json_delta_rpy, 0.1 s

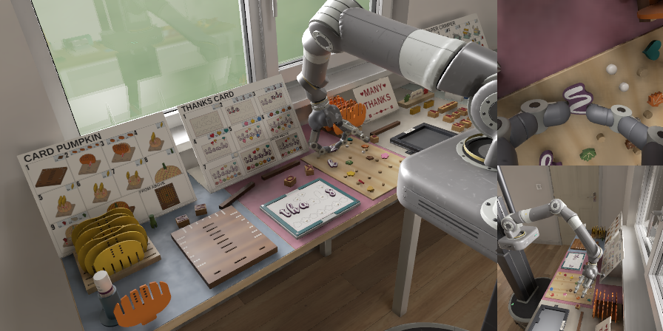R 679 -125 18, -13 -22 -97, -32 -91 25, 17, tips 0 -23 159, 30 113 166, 0 17 161, -30 114 166. Base. Camera -277 681 701, 78 -37 -51, -48 -87 -10

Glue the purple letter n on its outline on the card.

{"arm": {"position": {"x": 0.0, "y": 0.3, "z": 0.7}, "grip": 0.01, "index": {"index_x": 0.0, "index_y": -1.3, "index_z": 0.9}, "ring": {"ring_x": 0.0, "ring_y": -4.0, "ring_z": 2.8}}}
